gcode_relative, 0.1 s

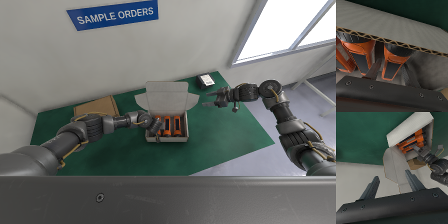R 579 -220 257, 32 71 -63, -90 43 3, 71. L 518 75 34, 42 0 -91, 0 100 0, 55. Base. Head 0 57. Camera 120 0 840, 54 0 -84, 0 -100 0

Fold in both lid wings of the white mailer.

T2 G91 G1 X-2.4 Y1.4 Z22.3
